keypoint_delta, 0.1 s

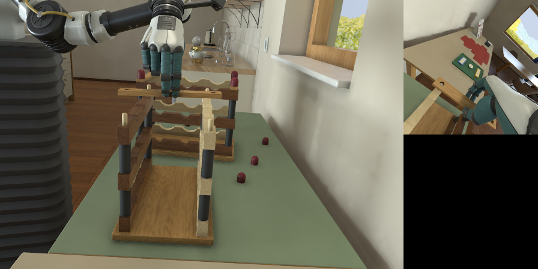R -52 122 630, 0 100 0, 4 0 -100, 19, tips 15 29 124, 24 63 125, 6 63 125, -10 38 59, -21 40 53. Base. Camera 455, 2 32 95, 100 -7 0

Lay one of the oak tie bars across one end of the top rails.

R498505486501501485499501515t501517495i499493498m500490496r500500500l501500500 B500500500
